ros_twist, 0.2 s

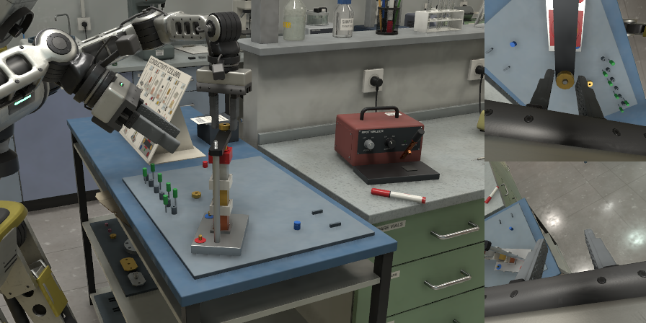R 459 -243 343, 77 14 -62, 18 -98 0, 55. L 505 124 260, 0 0 -100, -97 26 0, 33. Base. Camera 627 -1059 607, -6 94 -34, 100 7 0

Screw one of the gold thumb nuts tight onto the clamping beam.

right_twist: {linear: {x: 0.000, y: 0.000, z: 0.000}, angular: {x: 0.00, y: 0.00, z: 0.00}}
right_gripper: {position: 0.055}
left_twist: {linear: {x: 0.000, y: 0.000, z: 0.000}, angular: {x: 0.00, y: -0.02, z: 2.06}}
left_gripper: {position: 0.033}
cmd_vel: {linear: {x: 0.000, y: 0.000}, angular: {z: 0.00}}
